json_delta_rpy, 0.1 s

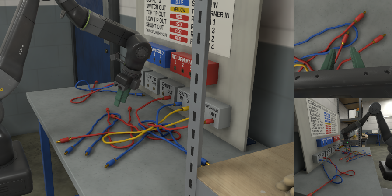R 528 -5 82, -21 30 -93, 82 57 0, 35. Base. Camera 60 -1128 498, 44 84 -31, 89 -46 1

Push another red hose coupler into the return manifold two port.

{"arm": {"position": {"x": -2.6, "y": 5.8, "z": -11.0}, "rotation": {"roll": -0.3, "pitch": 0.2, "yaw": 1.8}}}
